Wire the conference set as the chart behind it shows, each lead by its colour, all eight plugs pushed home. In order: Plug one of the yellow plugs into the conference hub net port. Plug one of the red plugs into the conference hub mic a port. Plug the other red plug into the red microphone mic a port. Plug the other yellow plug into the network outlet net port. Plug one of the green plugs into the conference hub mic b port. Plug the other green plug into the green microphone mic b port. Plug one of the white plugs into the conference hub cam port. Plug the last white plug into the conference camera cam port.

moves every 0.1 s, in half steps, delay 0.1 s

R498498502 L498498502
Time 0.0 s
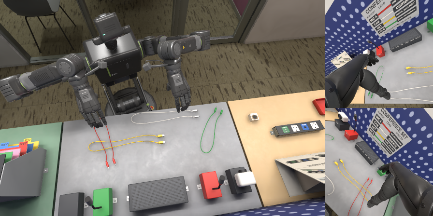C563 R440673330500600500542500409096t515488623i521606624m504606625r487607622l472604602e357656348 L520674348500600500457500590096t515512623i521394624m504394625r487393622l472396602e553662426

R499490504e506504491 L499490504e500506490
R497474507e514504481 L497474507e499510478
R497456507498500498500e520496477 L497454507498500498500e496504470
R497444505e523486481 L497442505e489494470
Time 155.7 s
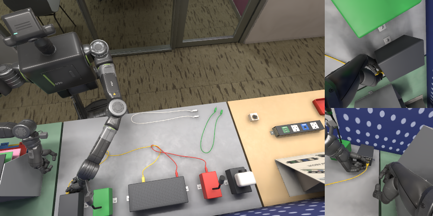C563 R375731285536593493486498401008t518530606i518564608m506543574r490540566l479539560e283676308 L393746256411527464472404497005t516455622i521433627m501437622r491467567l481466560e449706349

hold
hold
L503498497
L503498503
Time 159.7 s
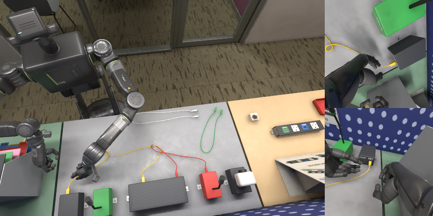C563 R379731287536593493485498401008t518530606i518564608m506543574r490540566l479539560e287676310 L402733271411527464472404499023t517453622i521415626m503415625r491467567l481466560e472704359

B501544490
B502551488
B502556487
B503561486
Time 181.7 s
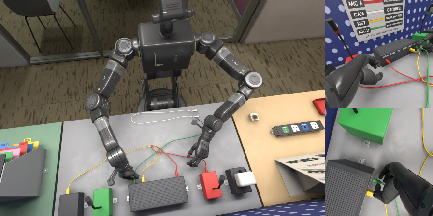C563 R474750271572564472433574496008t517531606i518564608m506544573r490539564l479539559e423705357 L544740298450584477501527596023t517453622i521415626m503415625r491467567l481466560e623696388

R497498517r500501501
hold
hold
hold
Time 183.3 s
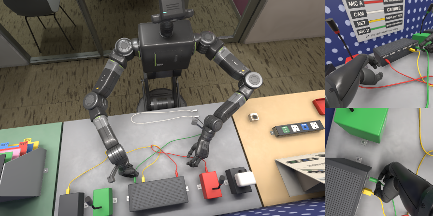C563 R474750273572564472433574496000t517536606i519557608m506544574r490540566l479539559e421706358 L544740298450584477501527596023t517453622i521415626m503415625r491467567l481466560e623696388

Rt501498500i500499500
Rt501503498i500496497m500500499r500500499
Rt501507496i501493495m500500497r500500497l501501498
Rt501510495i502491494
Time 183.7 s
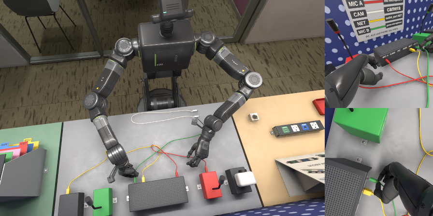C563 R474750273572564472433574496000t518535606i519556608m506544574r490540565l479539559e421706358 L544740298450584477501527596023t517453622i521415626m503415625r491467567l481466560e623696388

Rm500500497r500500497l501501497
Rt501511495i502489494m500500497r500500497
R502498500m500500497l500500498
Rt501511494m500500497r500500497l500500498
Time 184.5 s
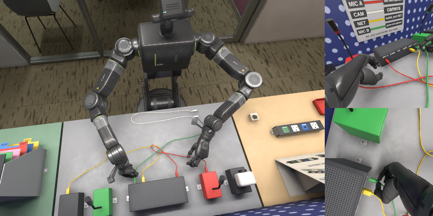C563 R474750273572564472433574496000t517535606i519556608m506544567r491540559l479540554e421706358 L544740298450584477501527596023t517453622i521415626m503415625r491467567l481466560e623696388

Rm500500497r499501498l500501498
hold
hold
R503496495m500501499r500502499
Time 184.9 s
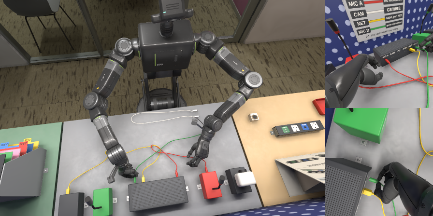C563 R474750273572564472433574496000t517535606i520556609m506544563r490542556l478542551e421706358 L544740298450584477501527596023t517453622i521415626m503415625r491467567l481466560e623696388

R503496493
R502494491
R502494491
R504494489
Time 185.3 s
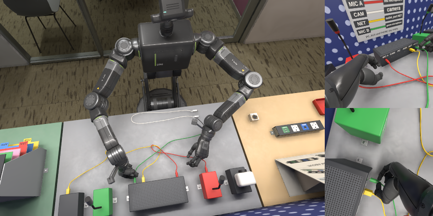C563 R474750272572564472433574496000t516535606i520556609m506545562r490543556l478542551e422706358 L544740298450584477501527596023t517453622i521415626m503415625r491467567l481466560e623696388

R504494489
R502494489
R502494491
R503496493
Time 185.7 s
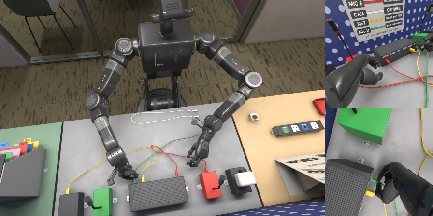C563 R474749271572564472433574496001t515535606i520556609m506545562r490543556l478542551e423705357 L544740298450584477501527596023t517453622i521415626m503415625r491467567l481466560e623696388

R503496495t505511494
hold
hold
R502496500t501506497i500494497
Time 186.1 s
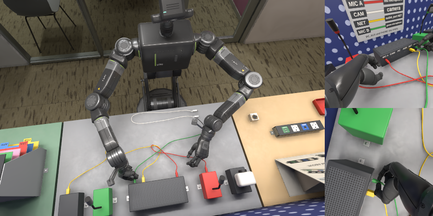C563 R474749270572564472433574496001t517535606i520556608m506545562r490543556l478542551e424705356 L544740298450584477501527596023t517453622i521415626m503415625r491467567l481466560e623696388

R502496502t499500500i500500501
Rt498499500i500501500
R503498503t499498500i501502500
R502498508t499497500i500502499
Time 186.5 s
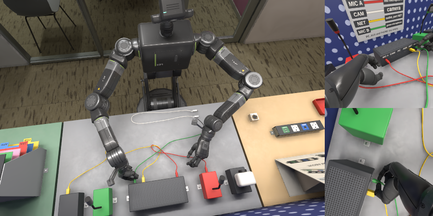C563 R474749270572564472433574496002t516534606i520557609m506545562r490543556l478542551e423705357 L544740298450584477501527596023t517453622i521415626m503415625r491467567l481466560e623696388

R501498514t500497500i500503500
R499498516t501497500i499507499m500499504r500498504l500498502
R499500516t501499500i498506499m500499506l501498503
Rt501500500i498503499m500500507r500498507l501498505
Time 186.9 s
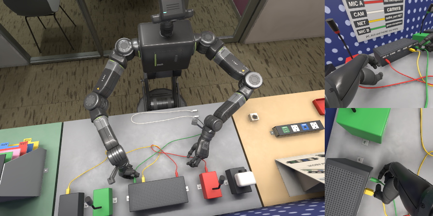C563 R475749272572564472433574496007t516531606i520561608m506545563r490543556l478541551e422706357 L544740298450584477501527596023t517453622i521415626m503415625r491467567l481466560e623696388

R501498506t501500500i499500500m500500506l500500504
Rt501500500i500499500m500500506r500500503l500500503
Rr500500502
Rr500500502l500500502
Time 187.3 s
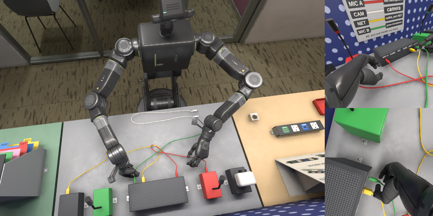C563 R475750273572564472433574496008t517531606i518564608m506544573r490541563l478540557e421706358 L544740298450584477501527596023t517453622i521415626m503415625r491467567l481466560e623696388

hold
R502500502r500500502
Rl501500501
hold
hold
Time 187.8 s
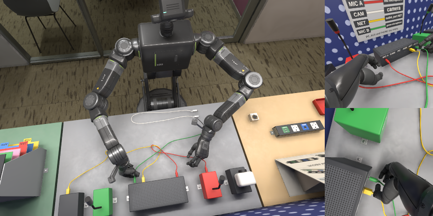C563 R475750273572564472433574496008t517531606i518564608m506544574r490541566l478540559e421706358 L544740298450584477501527596023t517453622i521415626m503415625r491467567l481466560e623696388

Rt500503500i500497500
Rt500505500i500495500l500499500
hold
Ri500495500
Ri500495500
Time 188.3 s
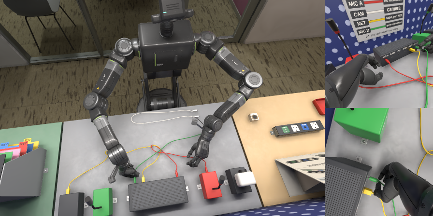C563 R475750273572564472433574496002t517535606i518559608m506544574r490541566l479539559e421706358 L544740298450584477501527596023t517453622i521415626m503415625r491467567l481466560e623696388

Rt500501500i500495500
Rt500502500i500495500
Rt500503500i500500499
Rt501501499i501497498
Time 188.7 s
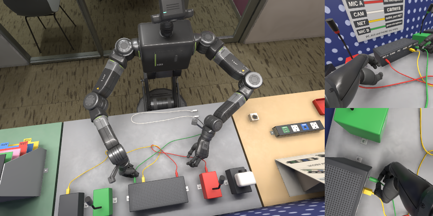C563 R475750273572564472433574496000t517536607i519555609m507544574r490541566l479539559e421706358 L544740298450584477501527596023t517453622i521415626m503415625r491467567l481466560e623696388

Rt501505497i501493496m500500498r500500498l500501499
Rt501509494i502489494m500500497r500500497l501500497
Rt501511494i502489494m500500497
Rt501507496i502492496m500500497r500500497l501500497
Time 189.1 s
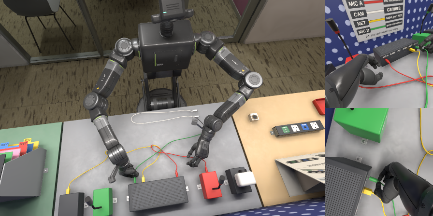C563 R475750273572564472433574496000t517537606i519554608m507544572r490541564l479539557e421706358 L544740298450584477501527596023t517453622i521415626m503415625r491467567l481466560e623696388

R502496498t501508496i501491495m500500497r500500497
Rt501509496i501490494m500500497l500500498
Rt501510495i501489493m500500497r500500497l500500498
R502496498m500500497l500500498
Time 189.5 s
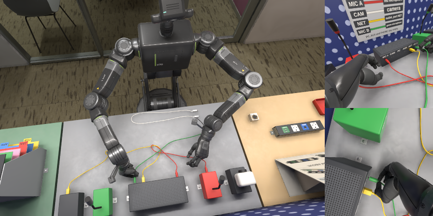C563 R475750273572564472433574496000t517538605i519554608m507544568r490540561l479539555e421706358 L544740298450584477501527596023t517453622i521415626m503415625r491467567l481466560e623696388

Rm500500497r500501497l500501498
R501496496m500500497l500501498
hold
R503494495m500501498r499501498l500501499
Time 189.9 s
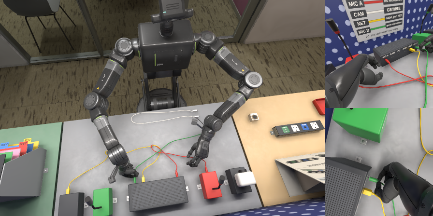C563 R475751273572564472433574497000t517538605i520554608m507544564r491541558l479540552e422706358 L544740298450584477501527596023t517453622i521415626m503415625r491467567l481466560e623696388

hold
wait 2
R503492493
R502492491
R503492487
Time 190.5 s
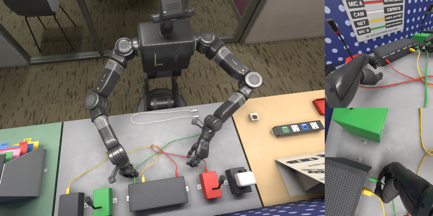C563 R475751273572564472433574497000t517538605i520554608m507545563r490542556l478541551e422706358 L544740298450584477501527596023t517453622i521415626m503415625r491467567l481466560e623696388

R503492485
R503490485 L500498500
R503490485
hold
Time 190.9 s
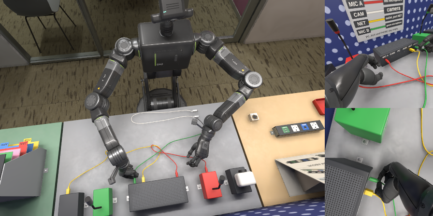C563 R475750272572564472433574497000t516538605i520554608m507545563r490542556l478541551e423706357 L544740298450584477501527596023t517453622i521415626m503415625r491467567l481466560e623696388

hold
R502494500
R503496503
hold
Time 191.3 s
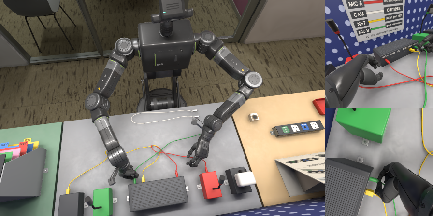C563 R475750271572564472433574497000t516538605i520554608m507545563r490542556l478541551e423706357 L543740298450584477501527596023t517453622i521415626m503415625r491467567l481466560e623695388

hold
R502496502
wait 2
Rt502508496i501490494m500500501r500501500
Rt501502499i500498497m500499505r500499502l500500502
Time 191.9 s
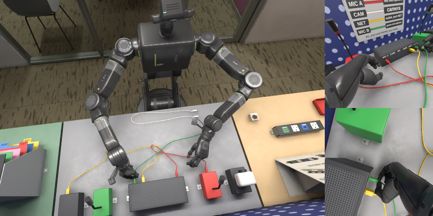C563 R475750272572564472433574496000t517538605i520554608m507545563r490542556l478541551e423706357 L544740298450584477501527596023t517453622i521415626m503415625r491467567l481466560e623696388

Rt501495501i499506499m500499509r500499505l501499506
Rt500492502i497509499m500501507r500498509l500499504
Rt500491502i498509500m500500506r500499507l501497504
Rt500495501m500499504l500498503
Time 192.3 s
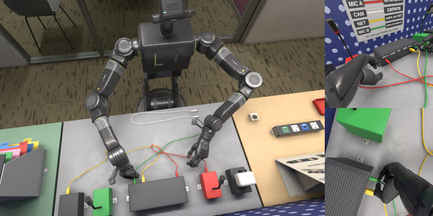C563 R475750272572564472433574496005t518533606i519561607m507545571r490540563l478540556e423706357 L544740298450584477501527596023t517453622i521415626m503415625r491467567l481466560e623696388

Rt500499500i499501500
Rr500500501
R497494505l501501501
R491490508
R481482514
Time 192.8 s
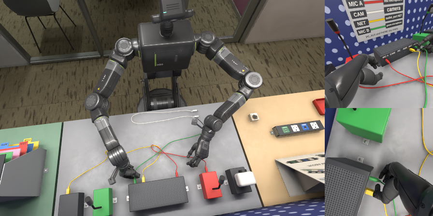C563 R475750272572564472433574496009t518530606i518564608m507543574r490540566l479538559e423706357 L544740298450584477501527596023t517453622i521415626m503415625r491467567l481466560e623696388

R468472523
R478468531497494505500
R506470540492484512500
R538478545488476519500
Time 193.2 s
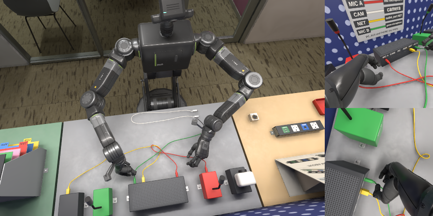C563 R470746275571564472432573495009t518530606i518564608m507543574r490540566l479539559e417704360 L544740298450584477501527596023t517453622i521415626m503415625r491467567l481466560e623696388

R559488545486472521500e506504499
R568492541486470521500
R572494542487470523500
R570494540485470524500
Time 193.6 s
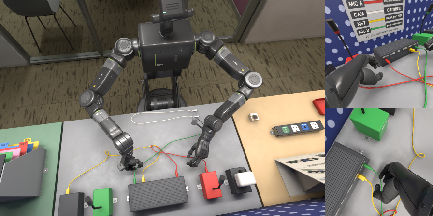C563 R480743284567571478426562476009t518530606i518564608m507543574r490540566l479539559e416704360 L544740298450584477501527596023t517453622i521415626m503415625r491467567l481466560e623695388

R570494542485470524500
R570496542485470524500
R570494542485470524500
R570494542485470524500
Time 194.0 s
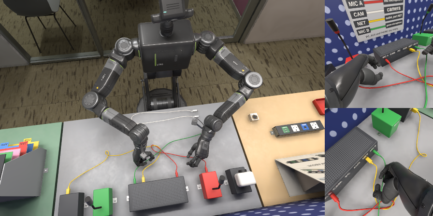C563 R493743292558580483424546455009t518530606i518564608m507543574r490540566l479539559e421704357 L544740298450584477501527596023t517453622i521415626m503415625r491467567l481466560e623695388

R570494542484470522500
R570496542484470522500 L512492508502496500500
R568494543485472524500 L532484518504488499500
R570494542485472524500 L558472531508476498500
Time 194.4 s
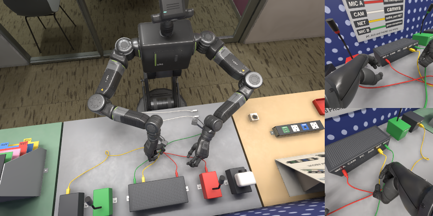C563 R507743300548586485429529436009t518530606i518564608m507543574r490540566l479539559e429703354 L544740298451584477500526597023t517453622i521415626m503415625r491467567l481466560e623695388

R571494544485470524500 L578466541511468496500e542474542
R571496544486470521500 L590460546515462495500
R571496544486468521500 L594458547515460495500
R573496544487466517500 L592458548515460495500
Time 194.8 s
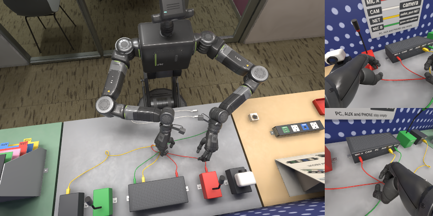C563 R520742308537592484440511421009t518530606i518564608m507543574r490540566l479539559e440701350 L558735305457587474482520596023t517453622i521415626m503415625r491467567l481466560e631691396

R571496544490464512500 L594458547515460495500
R569496545495462505500 L592458546515462495500
R566496541498460500500 L592458546518462496500
R566496541500458498500 L592458546518460496500
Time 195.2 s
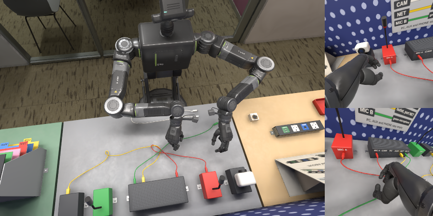C563 R534742317532594486460500408009t518530606i518564608m507543574r490540566l479539559e449699348 L577727314467590472457512589023t517453622i521415626m503415625r491467567l481466560e638686406

R566496541501458496500 L592458546517460494500e519470539
R566496541501460496500 L594458546515460495500e517470539
R566496541499460496500 L594458546515462495500
R566496541500460498500 L585460543515464495500
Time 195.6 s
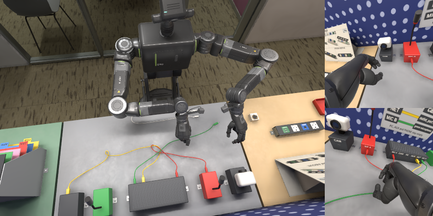C563 R548742325536593496487501401009t518530606i518564608m507543574r490540566l479539559e454699348 L596719323476594474434504575023t517453622i521415626m503415625r491467567l481466560e642680415

R566496541500458498500e531506502 L571466536513470495500
R566496539501460496500 L546476525509478496500
R566496541501458496500 L523488513
R566496541501460496500 L505494503
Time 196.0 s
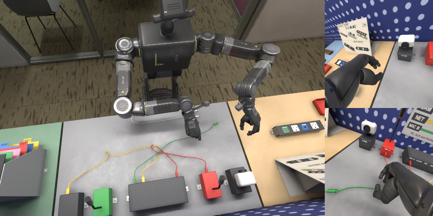C563 R561742333537593506515501401009t518530606i518564608m507543574r490540566l479539559e460699348 L611713330484596478420500560023t517453622i521415626m503415625r491467567l481466560e644678420

R566496541499460496500
R568496541499460496500
R568494541500458498500
R566502539500460498500
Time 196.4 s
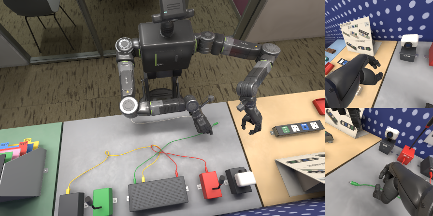C563 R575741341535592517542500409009t518530606i518564608m507543574r490540566l479539559e468699349 L612713330485596479419500559023t517453622i521415626m503415625r491467567l481466560e644678420

R566514539501460496500
R552532532501470496500
R526550517500482498500
R506550507
